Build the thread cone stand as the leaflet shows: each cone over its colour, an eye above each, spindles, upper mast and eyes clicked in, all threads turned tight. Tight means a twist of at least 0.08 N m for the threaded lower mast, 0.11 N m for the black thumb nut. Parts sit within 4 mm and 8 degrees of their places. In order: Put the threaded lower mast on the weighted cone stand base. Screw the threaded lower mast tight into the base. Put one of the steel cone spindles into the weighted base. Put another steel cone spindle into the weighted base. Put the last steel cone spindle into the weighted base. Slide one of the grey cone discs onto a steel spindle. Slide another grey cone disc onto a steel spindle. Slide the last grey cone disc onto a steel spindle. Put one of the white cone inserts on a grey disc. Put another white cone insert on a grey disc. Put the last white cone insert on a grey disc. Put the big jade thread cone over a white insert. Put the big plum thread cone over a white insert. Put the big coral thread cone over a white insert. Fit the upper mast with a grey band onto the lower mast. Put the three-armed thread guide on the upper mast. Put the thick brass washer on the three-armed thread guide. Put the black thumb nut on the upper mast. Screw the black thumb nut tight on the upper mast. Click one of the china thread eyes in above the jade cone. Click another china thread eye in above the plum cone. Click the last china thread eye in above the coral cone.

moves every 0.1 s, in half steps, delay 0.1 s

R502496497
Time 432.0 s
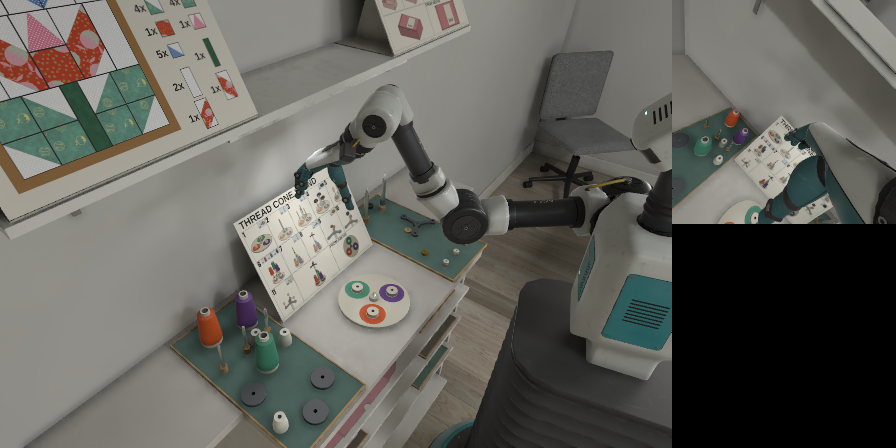C538 R498634444500600499408500540096t515488623i521606624m504606625r487607622l472604602e574645444

R502492497
R502480497e502482501
R504466498e504466500
R504448498e507448499
R504442498e508440502
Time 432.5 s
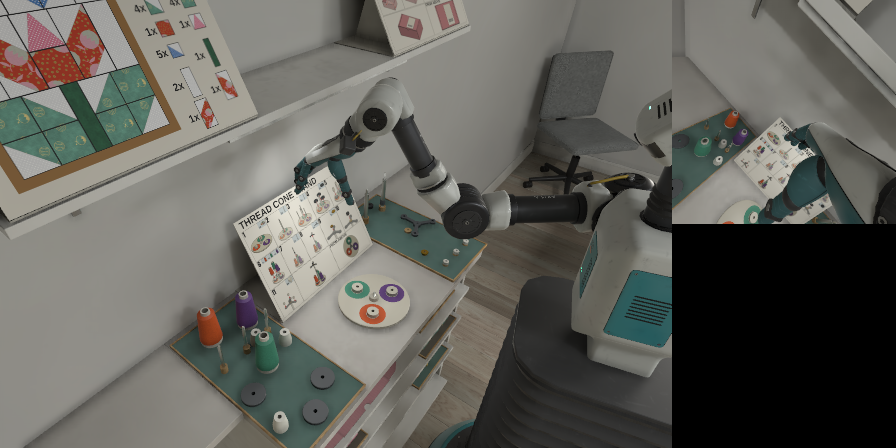C538 R499628444500600499408500540096t515488623i521606624m504606625r487607622l472604602e575639444

R501438498e505434503
R501444498e505442503
R499452497e504450500
R499456497e505454499
R502454497e505452499
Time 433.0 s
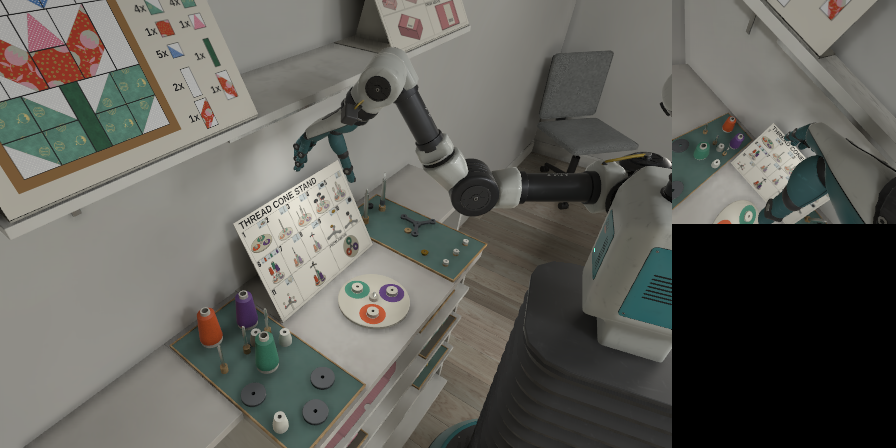C538 R498615444500600499408501540096t515488623i521606624m504606625r487607622l472604602e576624445

R502450497e505450499
R502452497502500501500e504452498
R501452498e503452499
R502454497e503454499
R502460497e503458499
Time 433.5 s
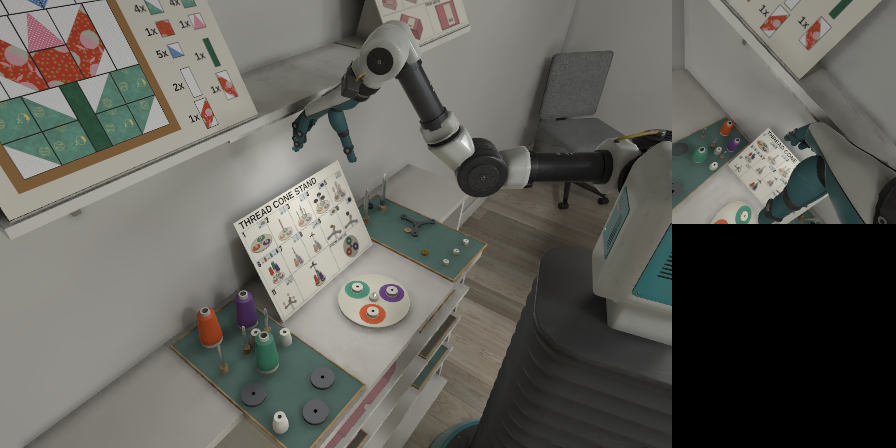C538 R499604444500600500408500540096t515488623i521606624m504606625r487607622l472604602e577612444

R500470496e502470497
hold
R502494497
hold
hold
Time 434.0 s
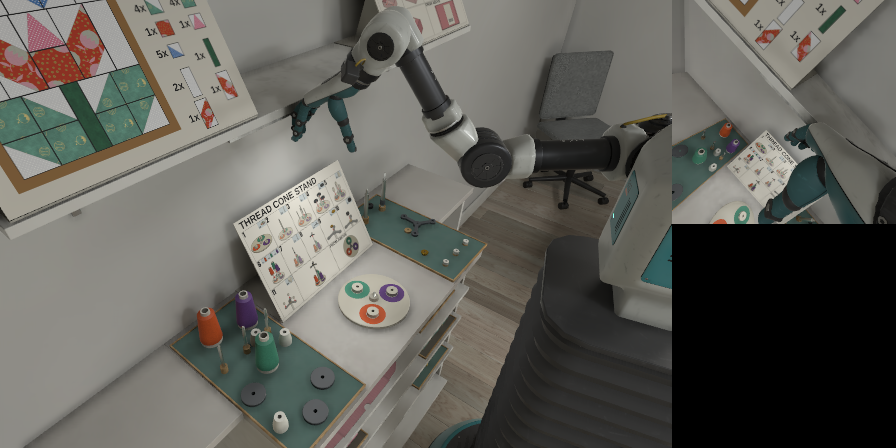C538 R498601444500600500408500540096t515488623i521606624m504606625r487607622l472604602e577609444

hold
hold
B498501500
B489503500
B476507500
B462510500
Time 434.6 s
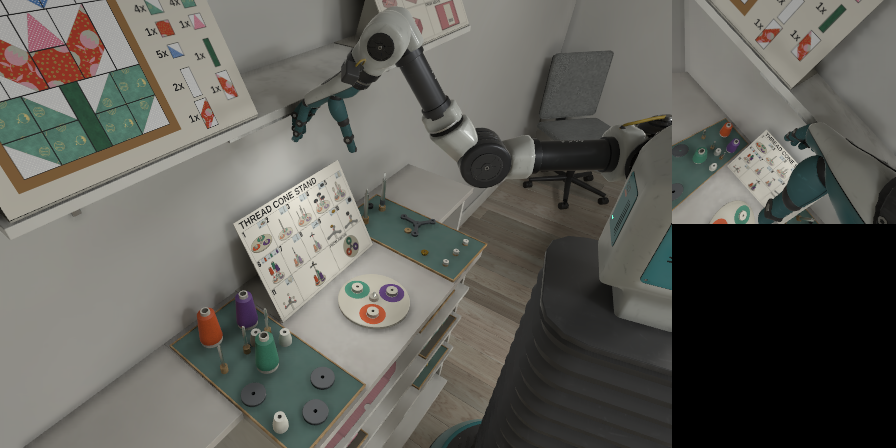C538 R499601443500600499408501540096t515488623i521606624m504606625r487607622l472604602e581609441

B451514500
B444516500
B440517500
B440517501
B446515501
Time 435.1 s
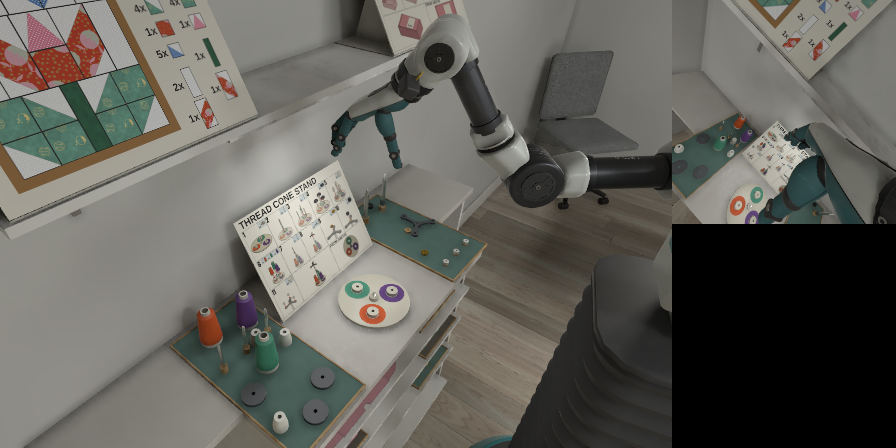C538 R523600423500600500408500540096t515488623i521606624m504606625r487607622l472604602e603608422

B455513500
B467509500
B481506500
hold
hold
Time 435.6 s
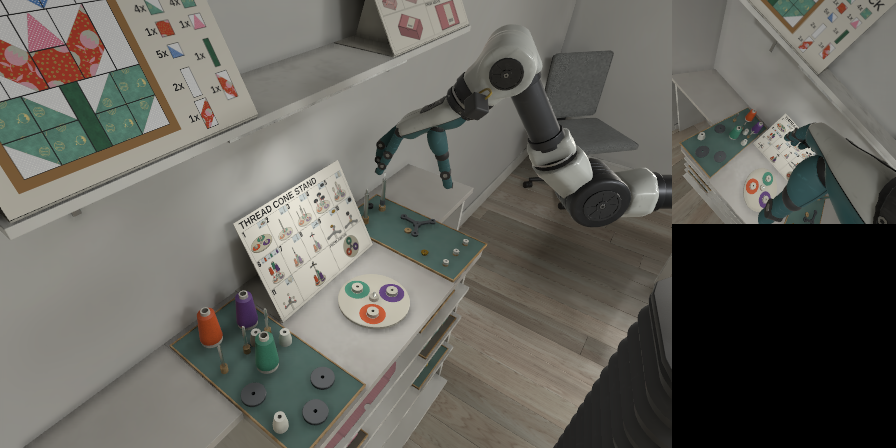C538 R538599411500600500408499540096t515488623i521606624m504606625r487607622l472604602e615608413

hold
hold
hold
hold
R506496494
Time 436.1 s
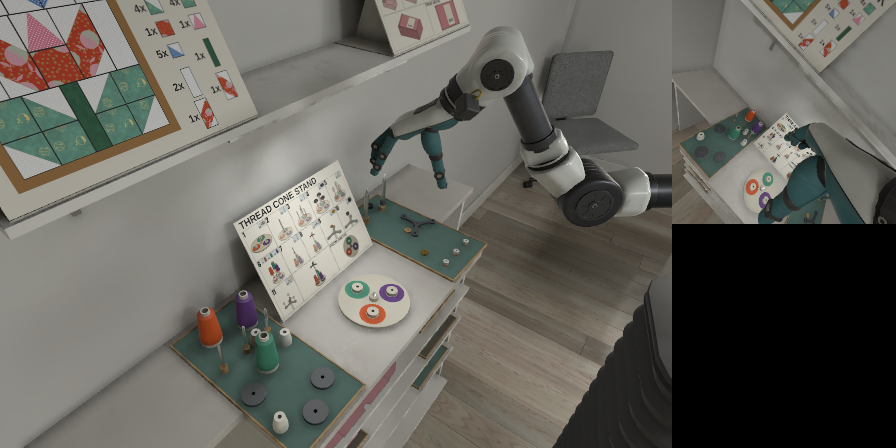C538 R536600412500600500408500540096t515488623i521606624m504606625r487607622l472604602e615608412

Ri501500500r500494501l500499500
Ri502500500m501500500r500467498l502482507
Rm502500500r502439474l505451500
Ri502500500m502500500r502446453l507438474
Rr504471452l505457454
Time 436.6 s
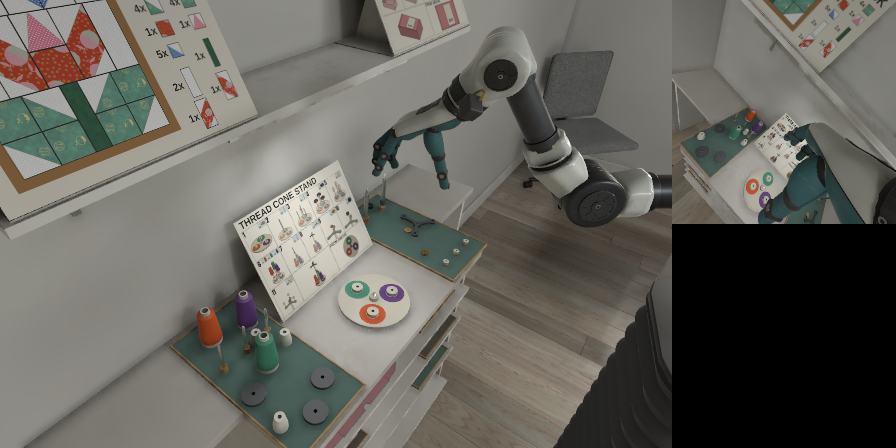C538 R536600413500600500408500540096t515488623i523605624m505606625r486555608l474567608e615608413

R503496495r502493474l503486462
Rr500499492l501500481
Rr500500495l501501493
hold
R500498500r500500498
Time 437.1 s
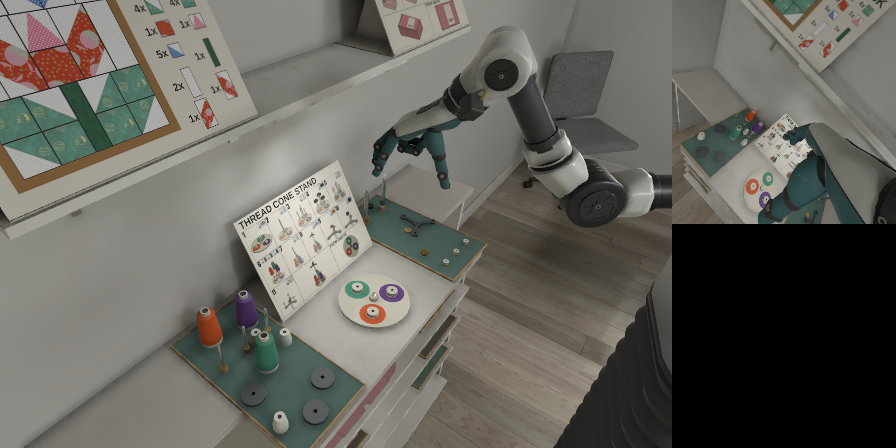C538 R536600412500600500408500540096t515488623i524605624m506606625r490540568l479539560e615608412

R498502503501502503500r500500499
R496506507500504504500r500500499
R494510510499504506500
R492514514500506509500
R489518519500506509500
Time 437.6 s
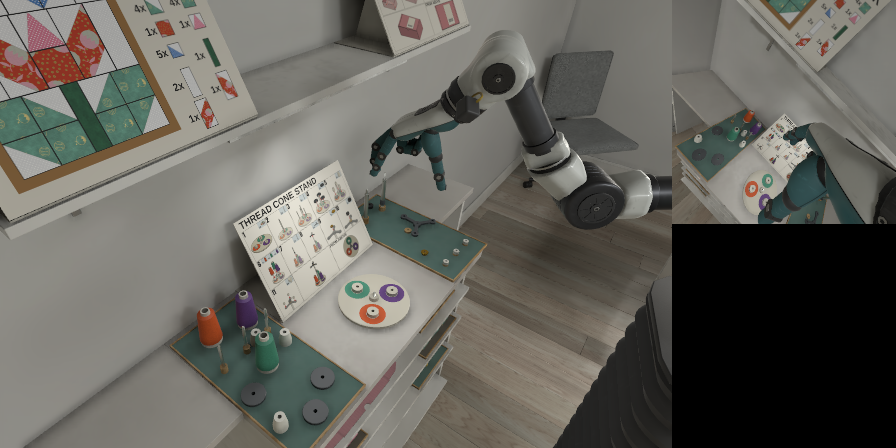C538 R535602414497600499409497542096t515488623i524605624m506606625r490540567l479539560e615611413

R489522524500508512500
R488526530499510513500
R488530533500512516500
R488534537502514517500
R489536540501514519500
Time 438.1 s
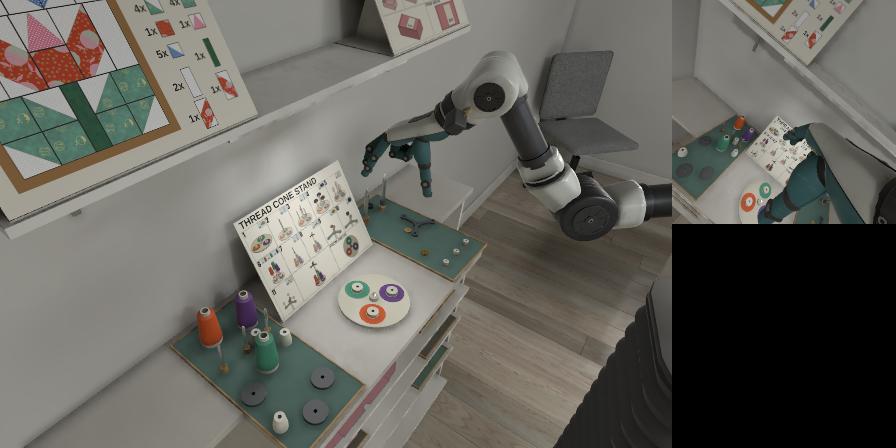C538 R531609422486599500414488549096t515488623i524605624m506606625r490540566l479539560e618621415

R491540543502514522500
R495540545503516523500
R499544550503516523500
R505544551505518524500
R511546553507518525500
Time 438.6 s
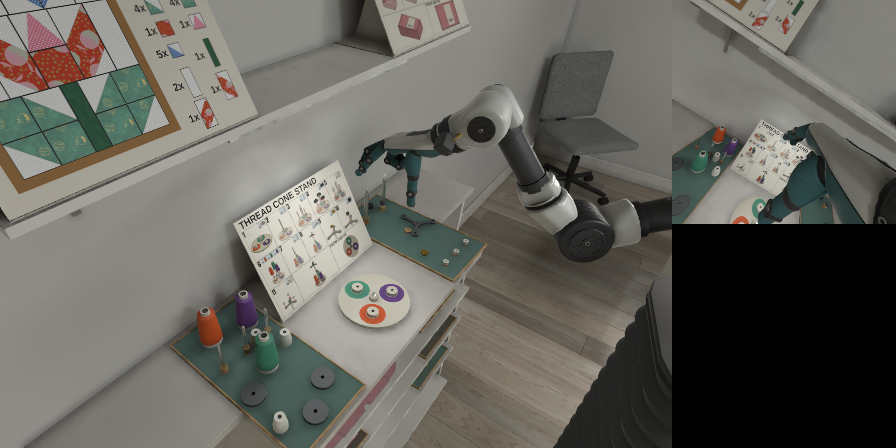C538 R529620434468595504425472560096t515488623i524605624m506606625r490540566l479539560e624637416

R518546554507518527500
R525542558509518528500
R533540560511520529500
R540532567515524534500
R548520573518526540500
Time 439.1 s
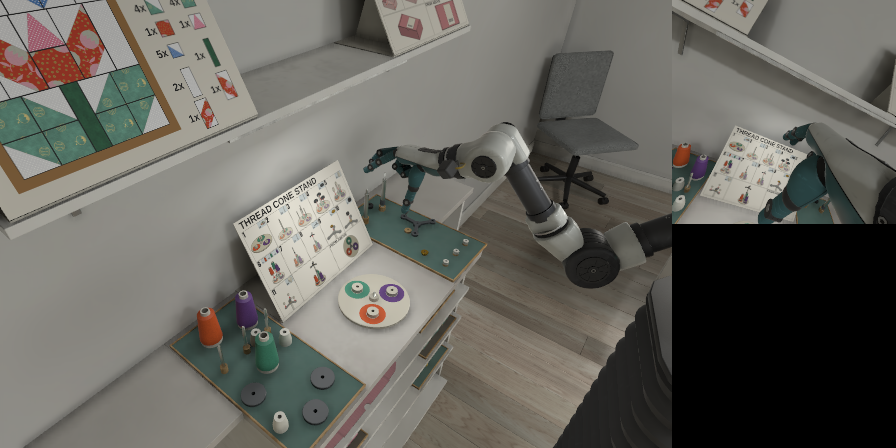C538 R534630450449584518444452568096t515488623i524605624m506606625r490540566l479539560e636655416

R553500581524528546500
R556480583529528551500
R554458575531522555500
R550442565535516557500
R546430549540508555500
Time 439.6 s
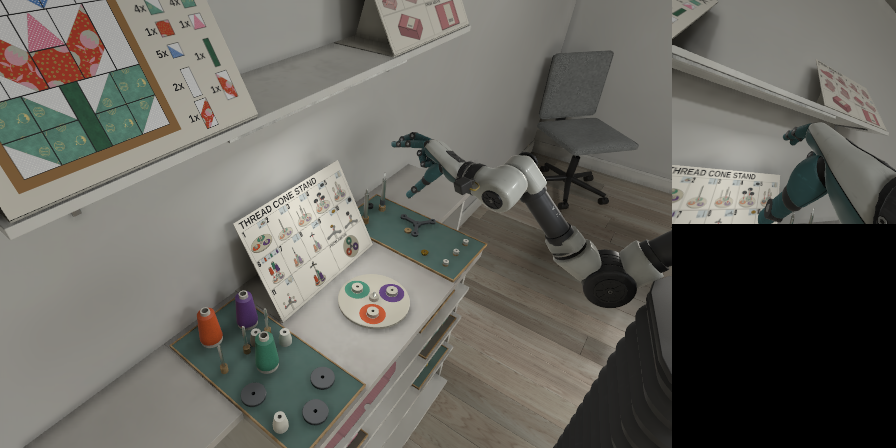C538 R546626471426550545485422561096t515488623i524605624m506606625r490540566l479539560e652668420

R539424532544498553500
R536424514545488546500
R530432496547478538500
R523444481546470528500
R514460467545462519500
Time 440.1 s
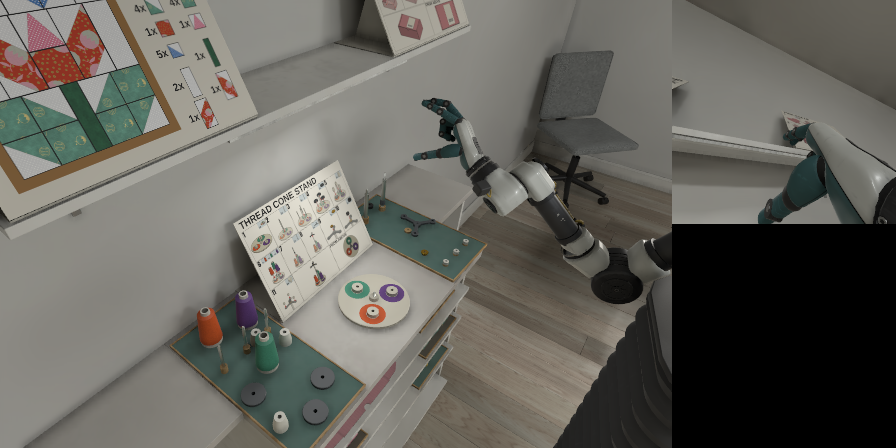C538 R554607476412500547516406530096t515488623i524605624m506606625r490540566l479539560e661671429

R509478459543456506500
R505500455540454495500e533498539
R505520455535454483500e531500538
R503538458527454472500e530498536
R505556466524458461500
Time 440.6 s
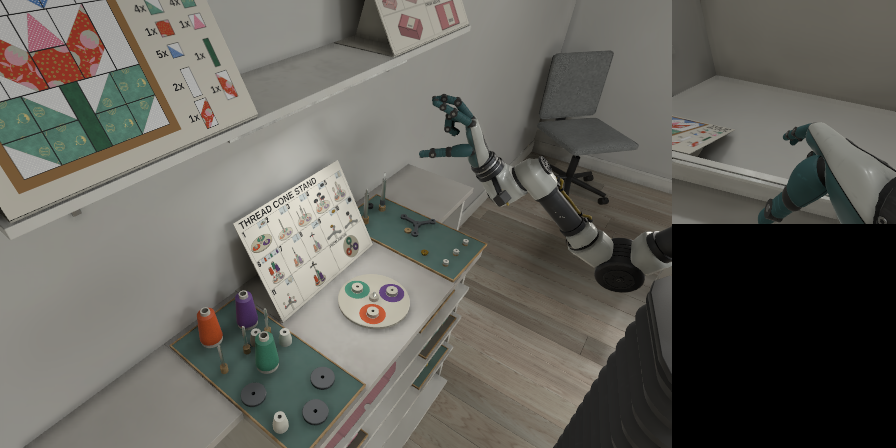C538 R555607465401492510508400502096t515488623i524605624m506606625r490540566l479539560e668672438

R507570479519464451500
R512584491514470443500
R519590504508476438500
R527596518503486435500
R533596530497496432500
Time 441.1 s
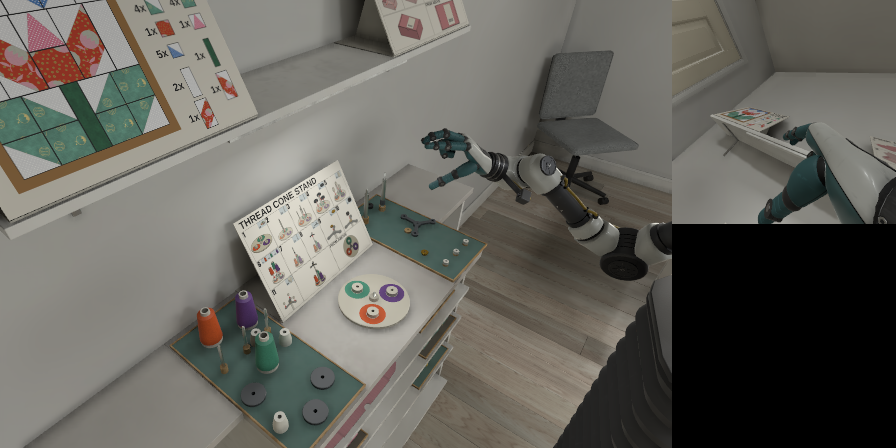C538 R558629462408537484465407487096t515488623i524605624m506606625r490540566l479539560e676670447

R542592540495504433500
R548586548492512433500
R556576555493520436500
R562568561492528440500
R565560564492534445500
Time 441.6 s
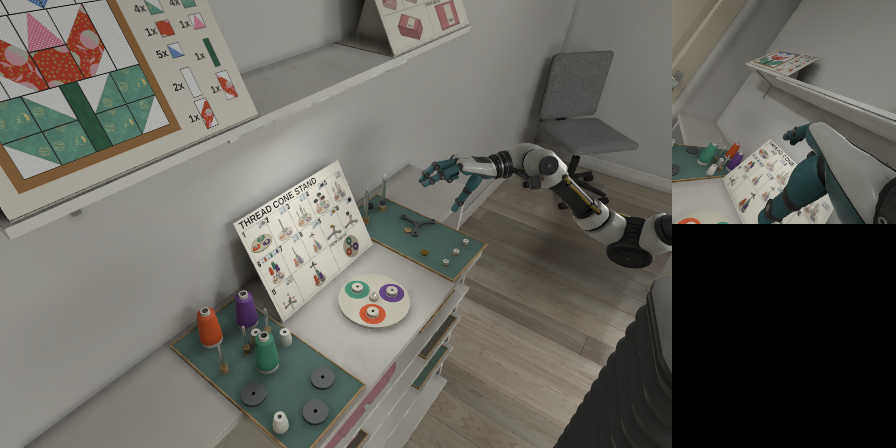C538 R571653474440579487421439497096t515488623i524605624m506606625r490540566l479539560e682668453

R569550565490538448500
R570538563493540452500
R571530561494542458500
R569524557496544463500
R567516552495544468500
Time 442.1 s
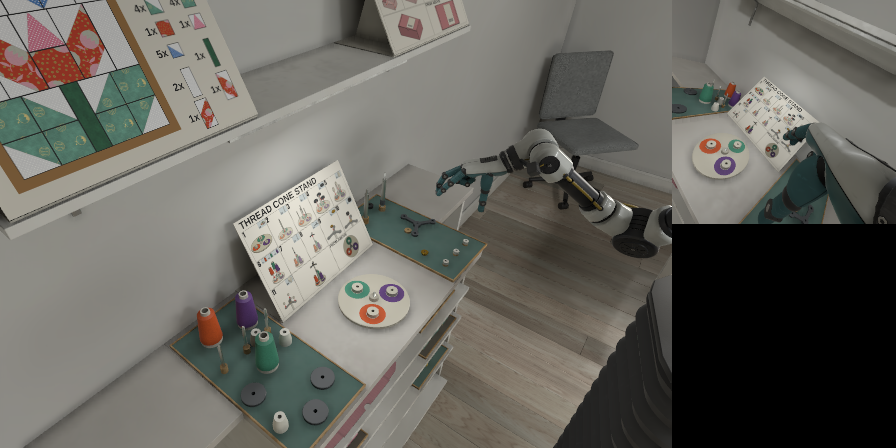C538 R589665491473596495408476530096t515488623i524605624m506606625r490540566l479539560e687665459

R563510547497542473500
R559504543499540477500
R553500537499536481500
R548496532500534484500
R541496525501528487500
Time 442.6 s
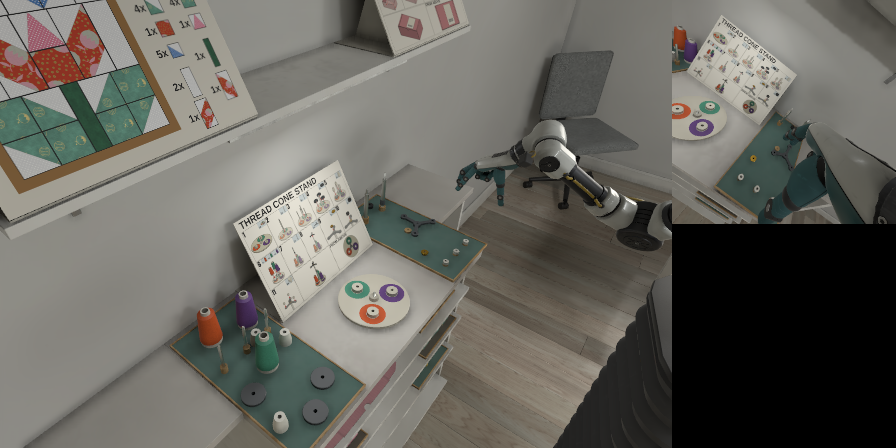C538 R605668503492600498421495561096t515488623i524605624m506606625r490540566l479539560e691663462

R535496520501524489500
R529494514502520492500
R522494510503516495500
R515494506502510497500
R508496502501506498500
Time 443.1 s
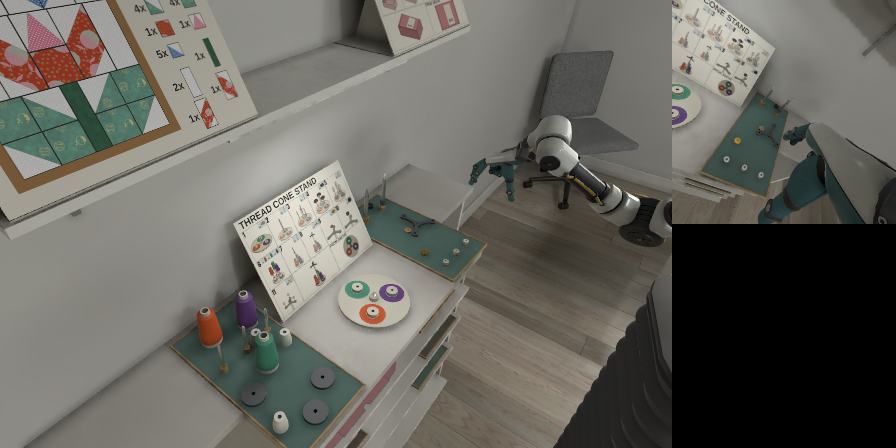C538 R613667508499600500433499574096t515488623i524605624m506606625r490540566l479539560e692662463

hold
hold
hold
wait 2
R499494497
R499494495
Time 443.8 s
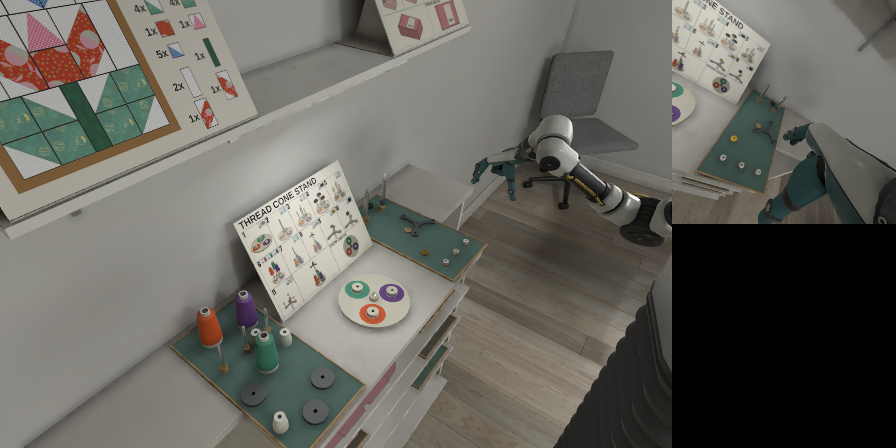C538 R613667508500600500434500575096t515488623i524605624m506606625r490540566l479539560e692662463

R499494495
hold
hold
hold
R491506516t500508501i500489501m500492500
R479518536t500512501i500485501m500488500
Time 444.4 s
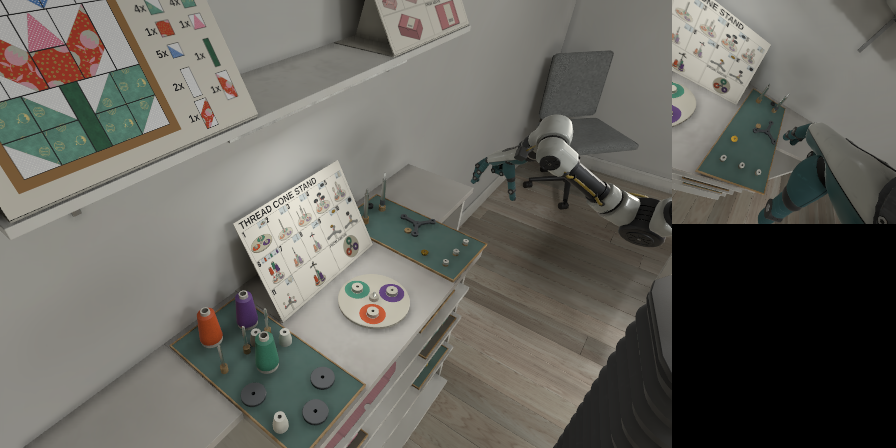C538 R613667508499600500434500575096t515488623i524605625m506606625r490540566l479539560e691662463

R465532558t500513501i500487500m500488500
R456540569501500498500t500512500i500489500m500488500
R452544576t500513500i500488500m500488500
R452544581t500512500i500488500m500488500
R457538572t500512500i500488500m500488500
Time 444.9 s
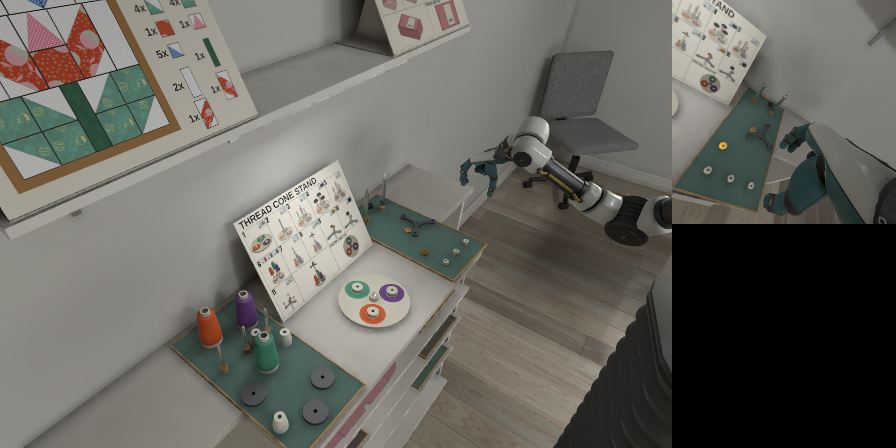C538 R604676524501600499434501575060t515509624i524582625m506586625r490540566l479539560e677659463

R464534563t500511500i500495500m500488500
R472524549t500509500i500495500m500493500
R480518535502500501500t500502500i500496500m500495500
R487508518t500503500m500497500
Rt501508498i499495499m500495498r500500499l500500499
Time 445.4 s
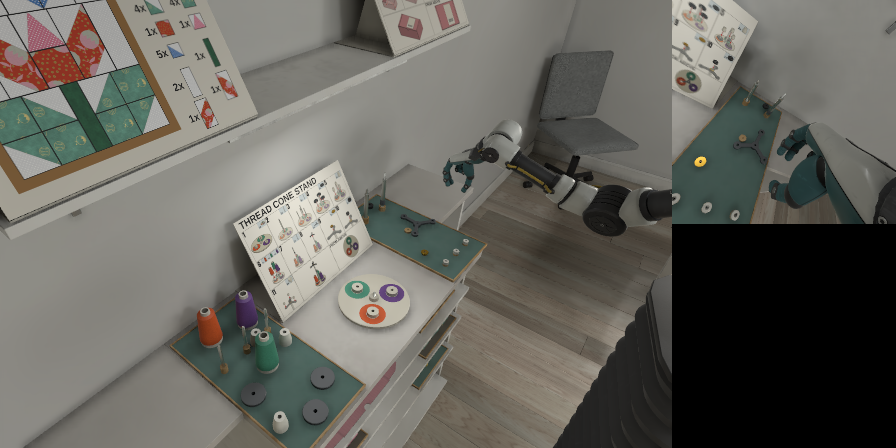C538 R596684538501600499434501575036t515521624i524571625m506572625r490540566l479539560e666653464

Rt500502500i500499500m500499500l500499500
Ri500501500l500500501
Rl500500501
hold
hold
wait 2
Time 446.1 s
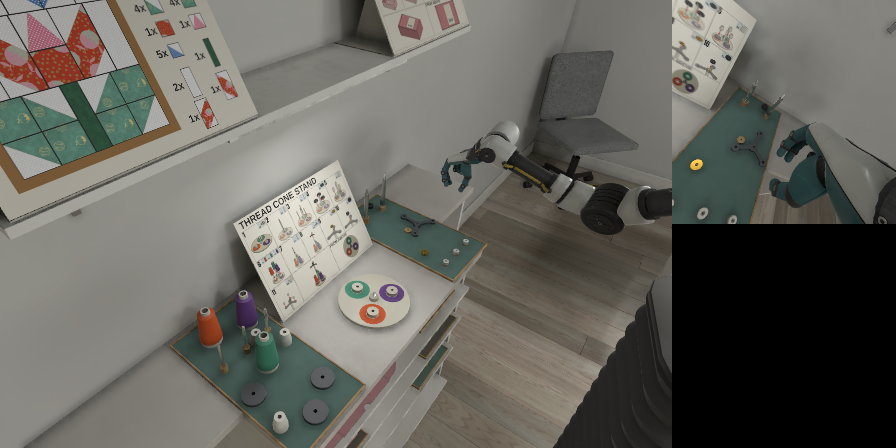C538 R596684538500600500434500575032t515523624i524570625m506570625r490540566l479539560e666653464

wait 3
R503496499
hold
hold
R502494497
hold
hold
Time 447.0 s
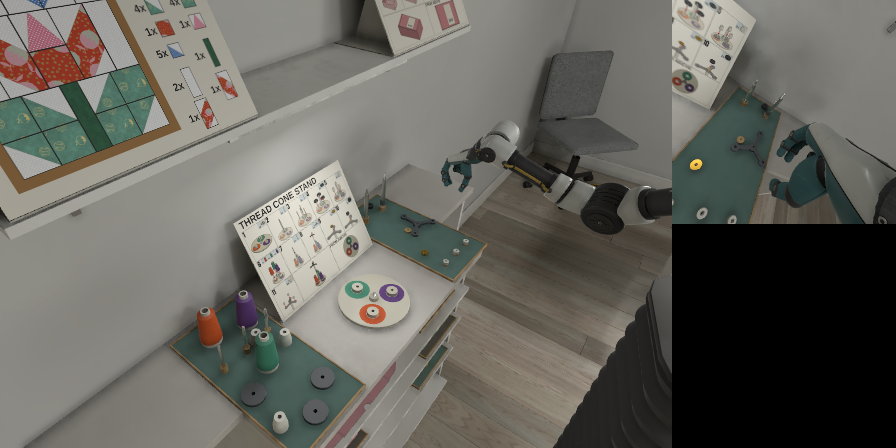C538 R596684538500600500434500575032t515523624i524570625m506570625r490540566l479539560e666653464

R524504498499508502500
R548512500499518506500
R578520501497528510500
R596524502498534512500
R607528501497538514500
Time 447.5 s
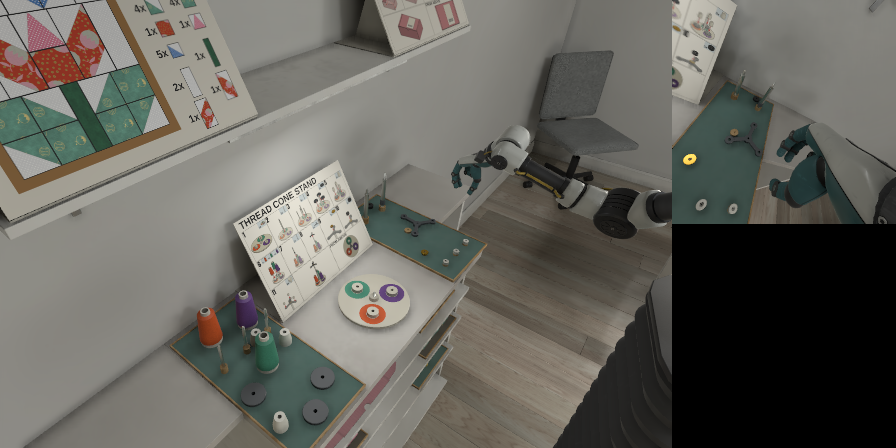C538 R609688539495600499448498585032t515523624i524570625m506570625r490540566l479539560e682658465

R606528503497538514500
R603528501495538513500
R598528501496536511500
R588524499496532511500
R571518501497526510500
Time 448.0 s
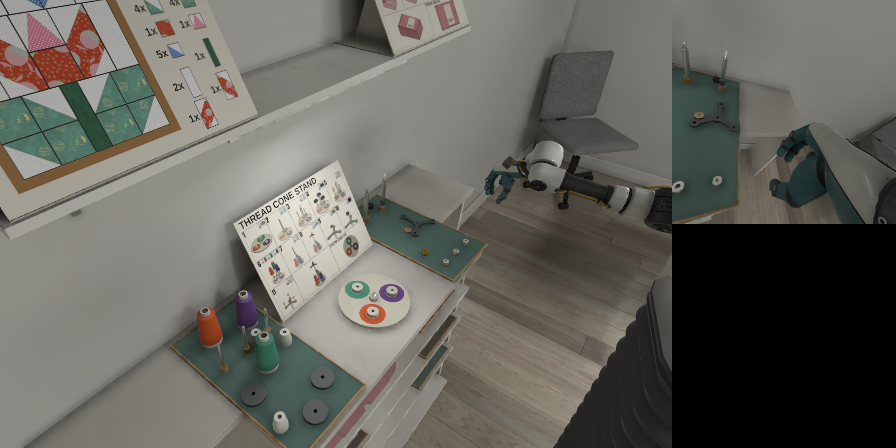C538 R633696540484599500476496597032t515523624i524570625m506570625r490540566l479539560e713655468

R544510500499516506500
hold
hold
hold
hold
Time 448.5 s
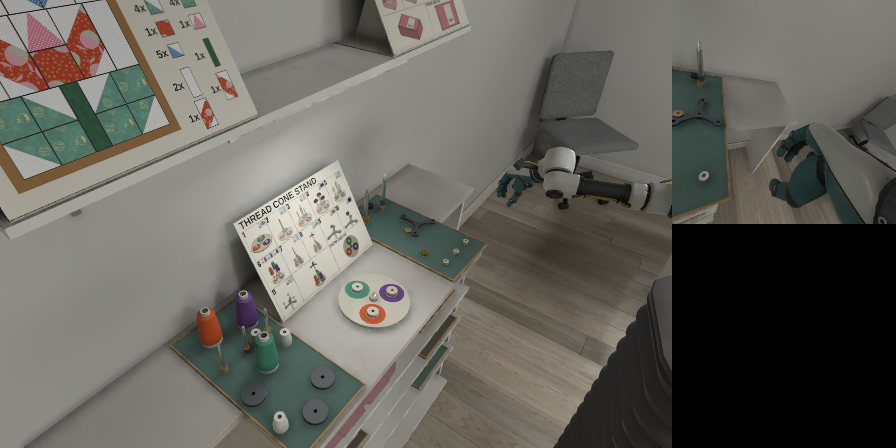C538 R638697540481598500483496599032t515523624i524570625m506570625r490540566l479539560e720651469

hold
hold
R500498500
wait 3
B501498503
B503494513
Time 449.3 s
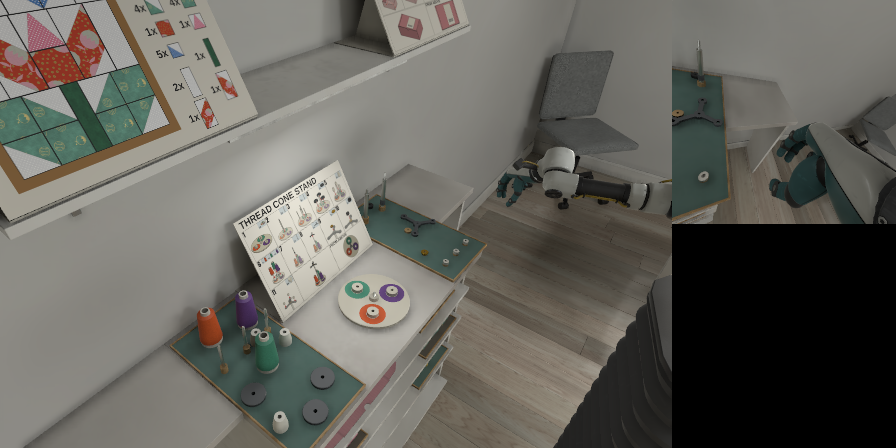C538 R638697540481598500483497599032t515523624i524570625m506570625r490540566l479539560e719652470

B507487526
B511480541
B514475552
B517470562
B520466570
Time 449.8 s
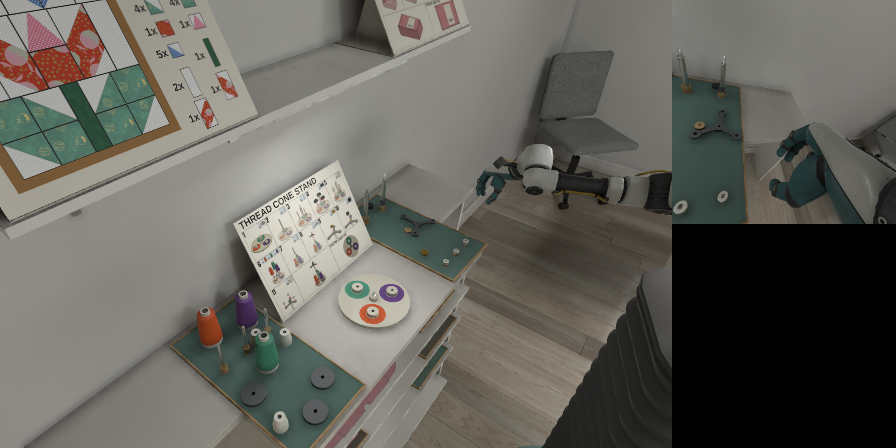C538 R615698544481598498471497596032t515523624i524570625m506570625r490540566l479539560e701652486

B522464577
B522463579
B521464576
B520465574
B518469567
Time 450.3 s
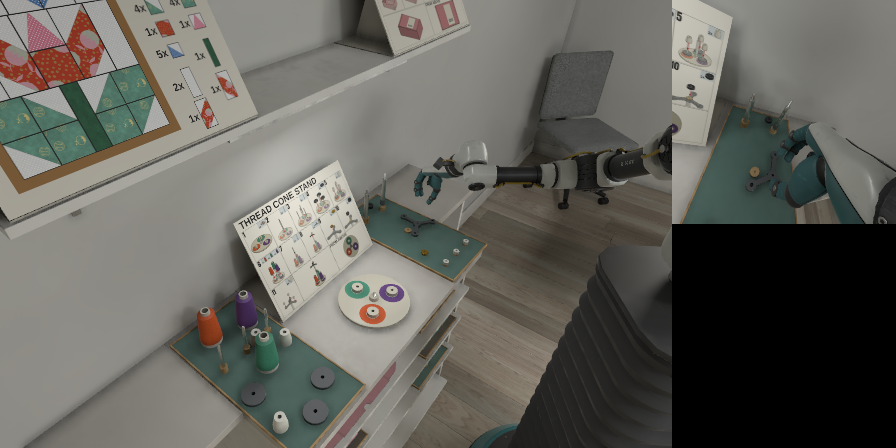C538 R565698540482598493446497584032t515523624i524570625m506570625r490540566l479539560e664652508

B516472558
B513478546
B509484533
B504491519
hold
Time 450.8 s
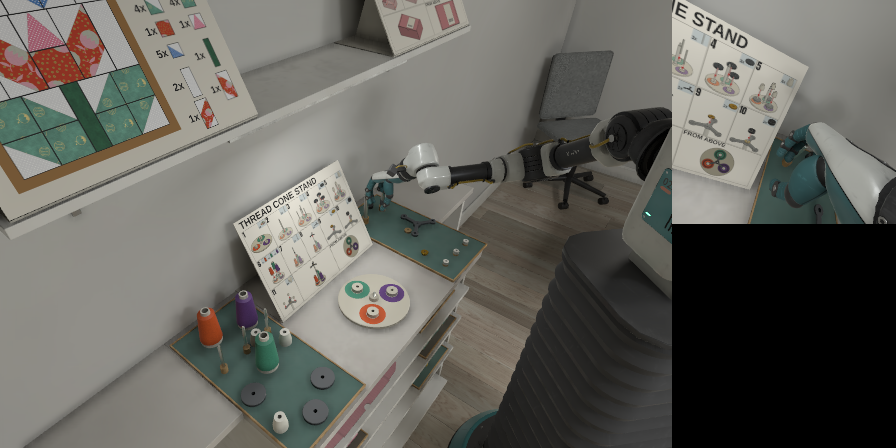C538 R534698531484598490432497573032t515523624i524570625m506570625r490540566l479539560e641652515

hold
hold
hold
hold
R501496519499506502500
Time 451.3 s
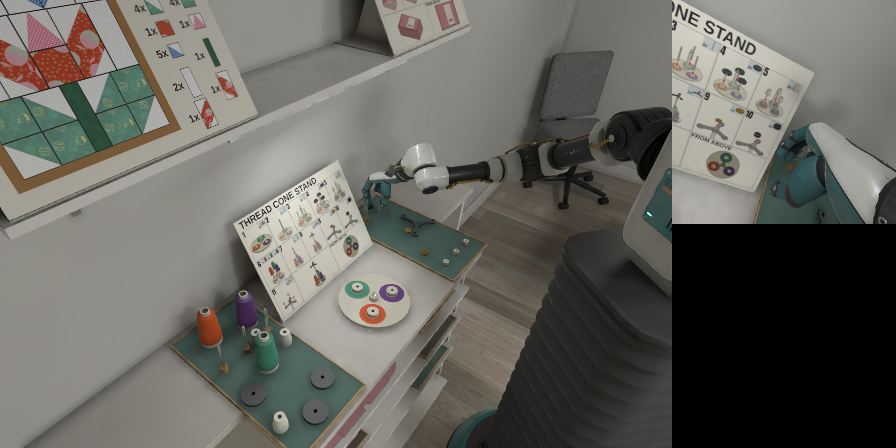C538 R534697530484598490432496573032t515523624i524570625m506570625r490540566l479539560e641652515

R506488538496514502500
R513482562495522504500
R516478576494526506500
R517478592492530507500
R515482596491532508500
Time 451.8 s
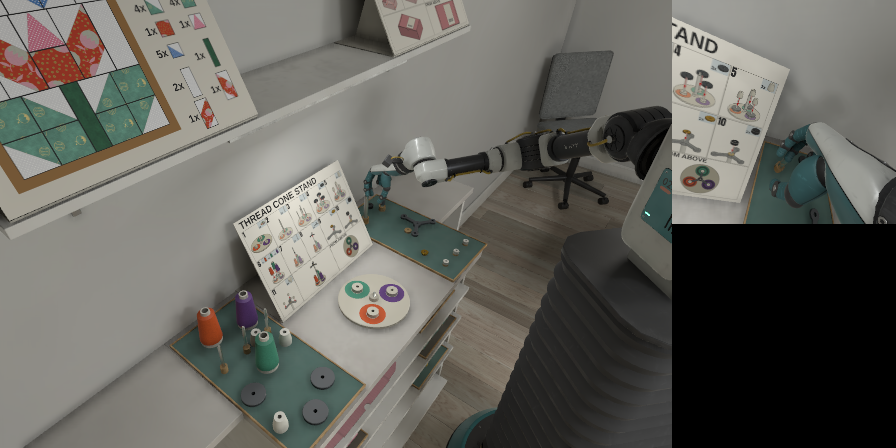C538 R536695544479597489444497583032t515523624i524570625m506570625r490540566l479539560e642641523

R505504584491534508500
R499530562493530508500
R493552528495520504500
R491558504
R492554491
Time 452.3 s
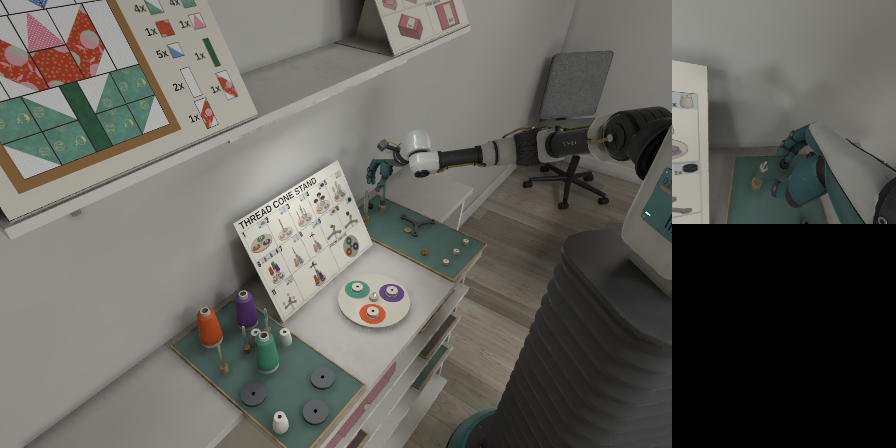C538 R536700560471595488464501593032t515523624i524570625m506570625r490540566l479539560e637647518

R498542492
R500522496
hold
hold
hold
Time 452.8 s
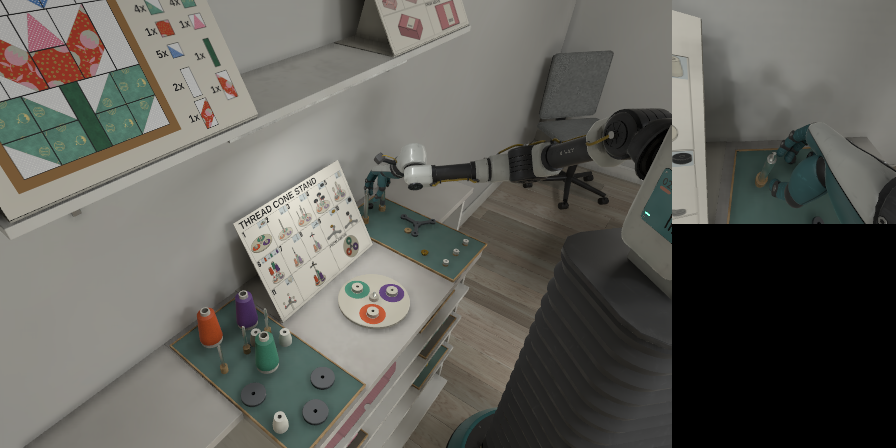C538 R535708559471595488464500593032t515523624i524570625m506570625r490540566l479539560e635652514

hold
hold
R502496497
hold
R502494497
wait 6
R493520496503500499500
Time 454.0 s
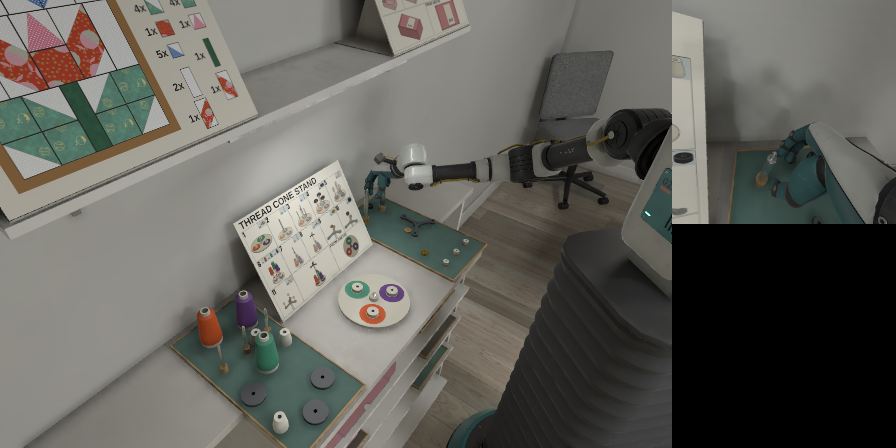C538 R535708559471595488464500593032t515523624i524570625m506570625r490540566l479539560e635652514

R485542494
R479560488
R480556491
R485548489
R491534492
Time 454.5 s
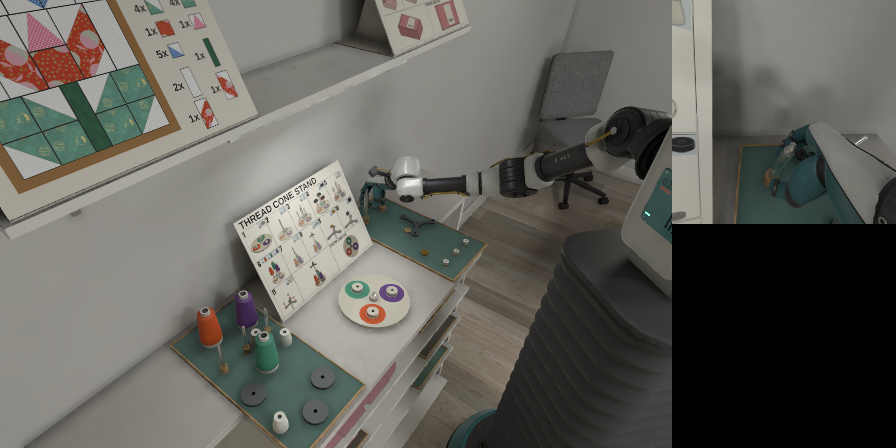C538 R531721557472595489464500593032t515523624i524570625m506570625r490540566l479539560e625658503

R496516495
hold
hold
Rt500506500i500495500m500495500
hold
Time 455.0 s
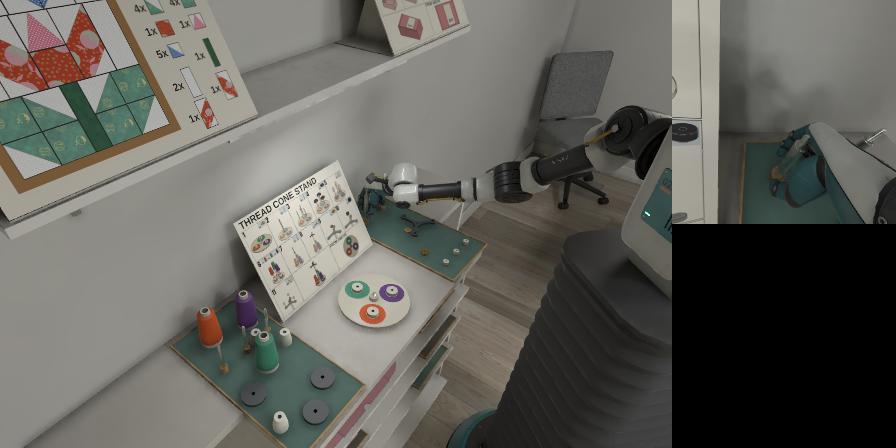C538 R530723557471595489464500593030t515524624i524569625m506569625r490540566l479539560e623658501

Ri500495500m500495500
Rt500505500i500495500m500495500
Ri500495500m500495500
Rt500504500i500495500m500495500
Rt500505500i500495500m500495500
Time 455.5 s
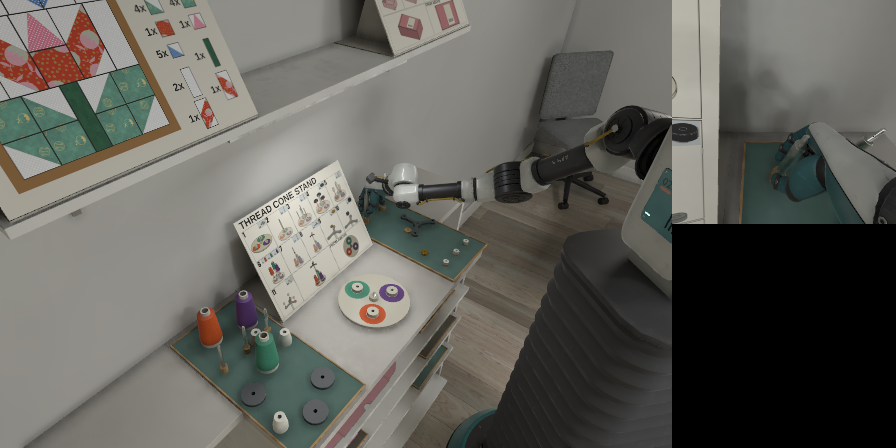C538 R530723557471595489464500593014t515532625i524561625m506561626r490540566l479539560e623658501

Rt500505500i500495500m500495500
Rt499500500i500495500m500499500
Ri500495500m500500499
Ri500494500
R502496497t500506498i499499499m500496498
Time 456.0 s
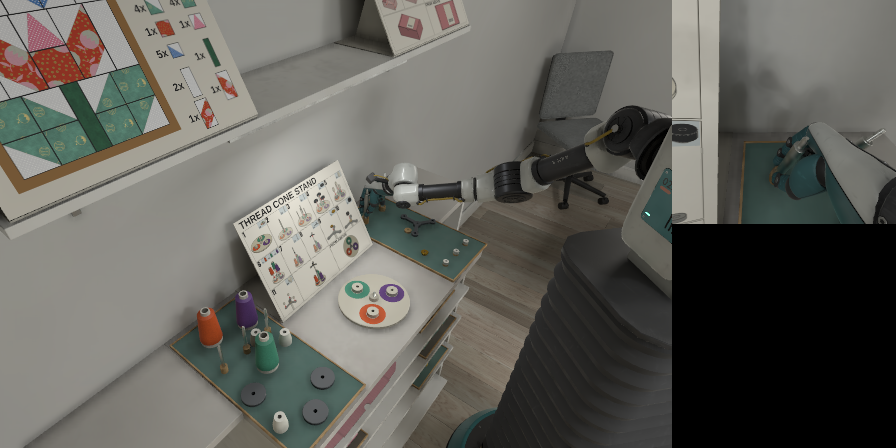C538 R530723557471595489464500593009t515533625i524554626m506560626r490540566l479539560e623658501

Rt501513497i499497498m500493498r500501498l500500498
Rt502519494i498495497m500491497r500500497l501500497
Rt502516495r500500497
Rt501511496i499496498r500500497l501501497
Rr500500497
Rr500500497l500500498
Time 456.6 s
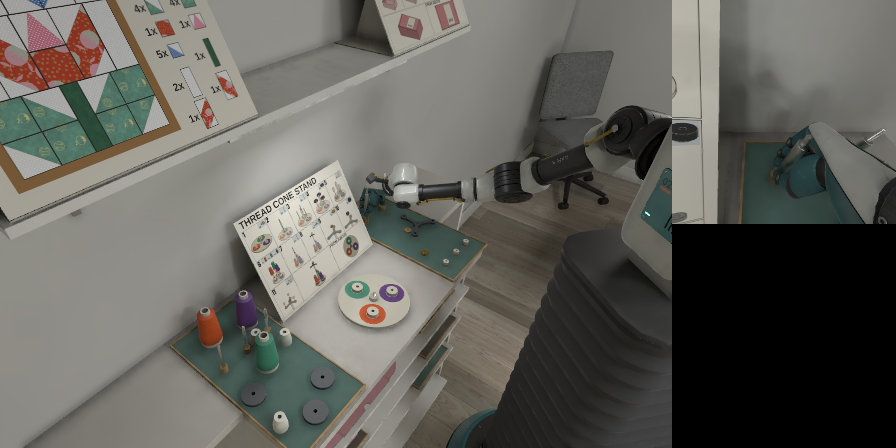C538 R530723557471595489464500593005t515536624i523553625m507560626r490540562l479540556e623658501

Rt501512496r500500497l500500498
hold
R502482497r500501498l500501498
R501460498
R514442492
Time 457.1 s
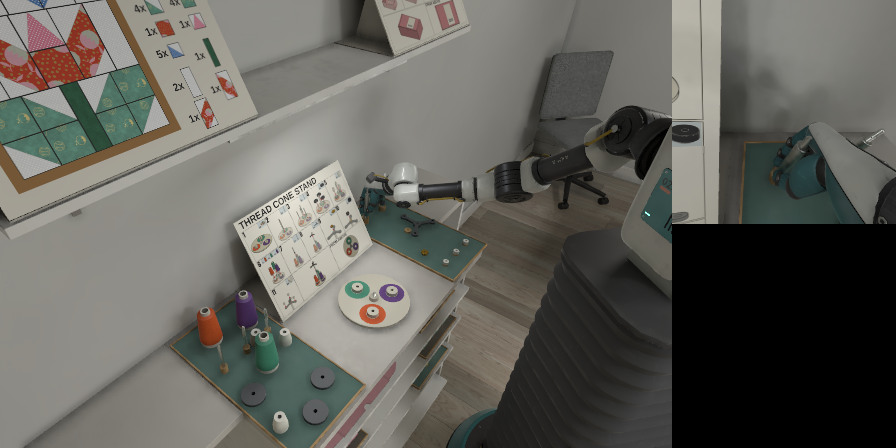C538 R530720557471595490464499593005t515536624i523553624m507559626r490541558l479540553e624658502

R534440473r499501498l500501498
R548454444500496500500t501514496i499496499m499490496
R547472417500490500500t501516494i499495498m499490495r500501499
R534486395498484499500t501517494i499494498m499489495r500502499
R514492386498482499500
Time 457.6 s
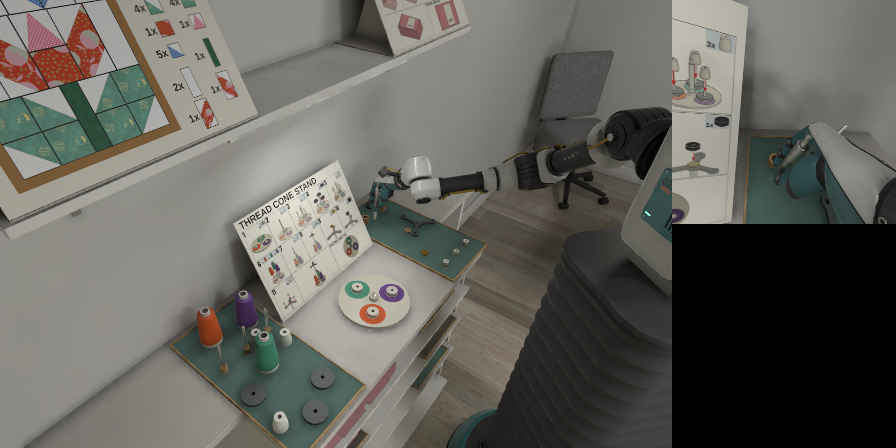C538 R539711543472595489459499591004t516536624i524553625m506559626r490542556l478541551e643656512

R495490384498482499500
R487492382498484499500i498496498
R484490383498484499500
R486490384498482499500
R486488384500482500500
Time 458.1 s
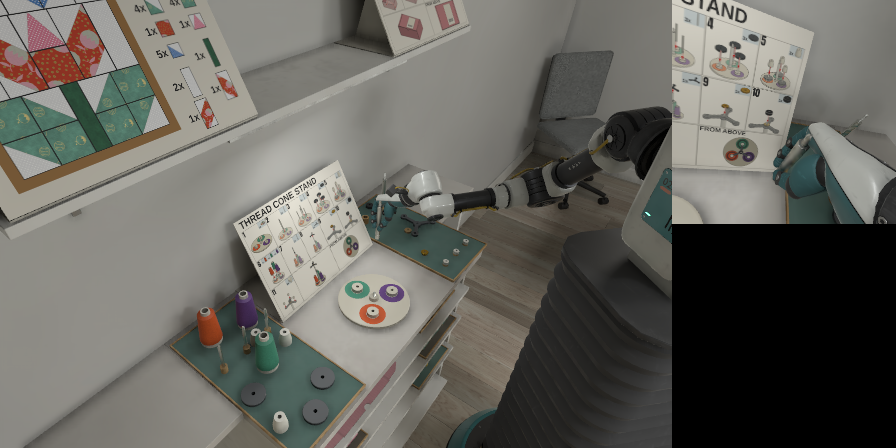C538 R537710514474595484446500584004t516536624i523552624m506559626r490543556l478541551e644666501

R486490384499482502500
R486490384499484502500
R486490384500482500500
R485490388500484500500
R484490390498484499500
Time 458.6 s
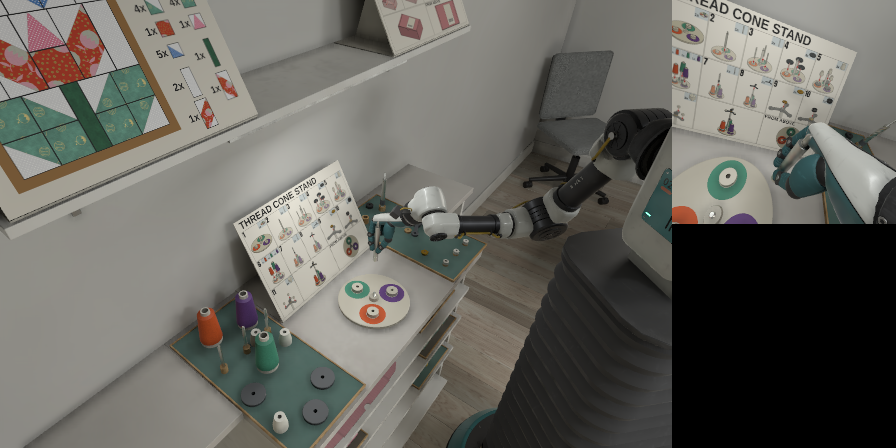C538 R533708486476595480435500576004t516536624i523552624m506559626r490543556l478541551e641677479

R488494399498486499500
R489500413500486500500
R494512434500490500500
R495520460
R497520480t500516495i500496499
